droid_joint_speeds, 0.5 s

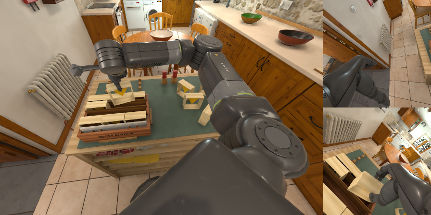R joints 94 38 -84 113 52 -96 86, 501 -146 267, 11 -5 -99, 96 -26 12, 41, tips 15 18 124, 23 74 125, 6 74 125, -9 41 57, -20 38 56. L joints -14 128 36 75 118 -76 9, 459 429 530, 0 0 -100, -100 0 0, 96, tips 15 12 123, 21 -106 124, 4 -106 125, -13 -107 122, -28 -104 102. Torso joints 367. Base. Head -38 50. Camera 54 -46 605, 50 -39 -77, -61 -79 0

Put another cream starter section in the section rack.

[-0.03, -0.38, -0.08, -0.41, -0.10, -0.20, 0.33, 0.73, 0.000, 0.000, 0.000, 0.000, 0.000, 0.000, 0.000, 0.000, 0.000, 0.000, 0.000, 0.000, 0.000, 0.000, 0.000, 0.01, 0.01, 0.00, 0.00, 0.00, -0.01, 0.00, 0.00, 0.000, 0.000, 0.000, 0.000, 0.000, 0.000, 0.000, 0.000, 0.000, 0.000, 0.000, 0.000, 0.000, 0.000, 0.000, -0.002, 0.000, 0.000, 0.000, 0.00, 0.00]
